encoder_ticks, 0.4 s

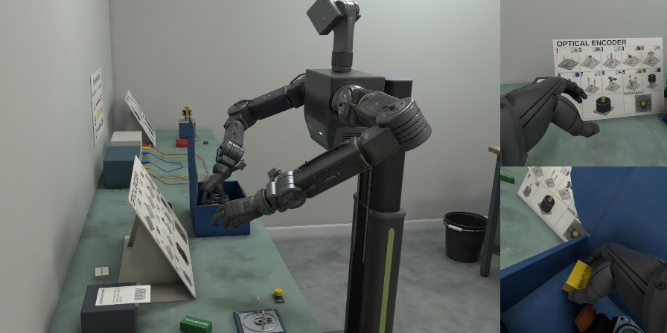R joints 62 39 -97 113 28 -48 79, 449 -23 73, -10 26 -96, 94 34 0, 30, tips 12 9 104, 13 66 105, 5 38 52, -8 36 47, -18 35 43. L joints 9 95 -44 116 108 3 21, 451 333 170, 22 -63 -74, -97 -21 -12, 50, tips 13 -8 105, 20 -70 105, 5 -71 105, -8 -34 56, -18 -33 50. Torso joints 783. Base. Camera 625 1557 655, -18 -95 -26, -98 18 2
2756,2497,948,3332,2368,1497,2947,30,12,9,104,13,66,105,5,38,52,-8,36,47,-18,35,43,2148,3126,1542,3370,3276,2079,2285,50,13,-8,105,20,-70,105,5,-71,105,-8,-34,56,-18,-33,50,783,0,0,2048

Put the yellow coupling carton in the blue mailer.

2699,2465,932,3258,2294,1545,2970,15,12,22,103,14,54,104,5,38,52,-8,37,47,-18,35,43,2148,3127,1543,3371,3277,2079,2285,50,13,-8,105,20,-70,105,5,-71,105,-8,-34,56,-18,-33,49,782,0,0,2048
